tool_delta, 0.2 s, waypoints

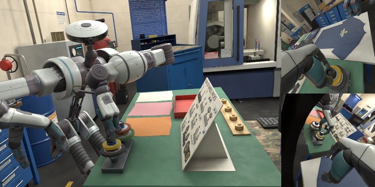R -329 321 581, 0 100 -1, 80 1 60, 58, tips 21 18 154, 30 97 155, 6 97 155. L -164 399 832, -1 100 0, -53 0 85, 19, tips 19 -29 153, 25 -81 155, 9 -56 87. Base. Camera 546, -3 28 96, 99 11 0

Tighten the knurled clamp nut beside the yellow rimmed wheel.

R500500500500500500501t500500500i500500500m500500500 L500500500500500500484t494486498i506512497m500500499 B500500500
